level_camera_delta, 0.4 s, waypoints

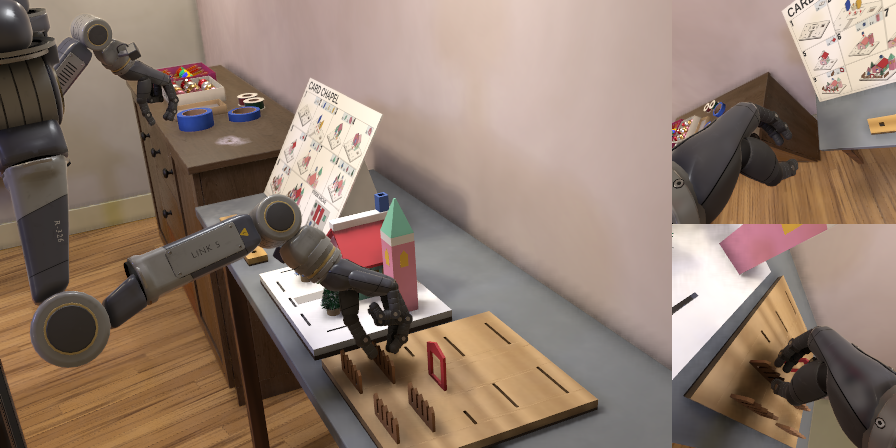R 10 594 953, 16 88 -44, 93 0 36, 16, tips 15 31 124, 23 62 125, 6 62 125, -10 40 66, -21 39 60. L -433 411 1685, 0 100 0, -70 0 -72, 28, tips 15 -25 124, 24 -68 125, 6 -68 125, -10 -40 66, -21 -39 59. Base. Camera 635, -4 39 92, 100 9 0

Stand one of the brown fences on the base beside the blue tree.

R500512500500500500498t500502500i500499500m500499500r500500500l500499499 L500500501499501500499t500499500i500501500m500501500r500500500l500500500 B500500500
